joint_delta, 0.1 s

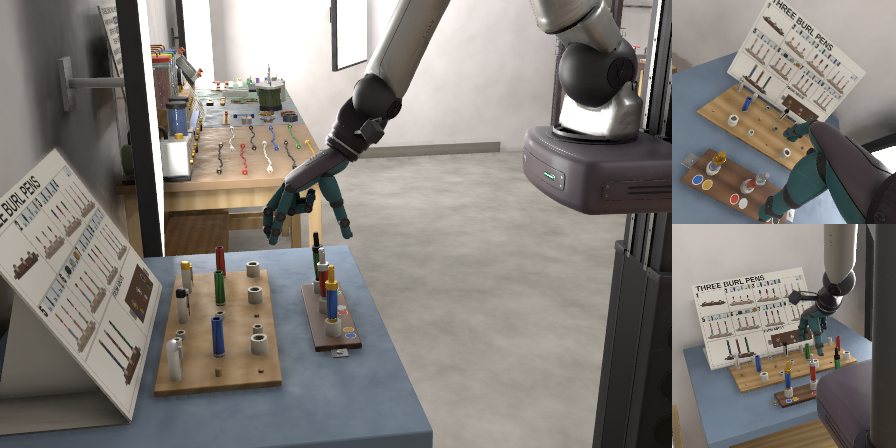R joints -15 37 -16 120 137 19 -133, 520 42 143, 0 7 -100, 100 8 0, 96, tips 15 -12 123, 24 106 124, 7 106 125, -10 41 66, -22 39 59. Torso joints 819. Base. Camera 542 1093 514, -6 -95 -32, -100 7 -1

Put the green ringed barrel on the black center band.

R518487517494474482516478t500517501i500484501m500487500r500500500l500500500 B500500500
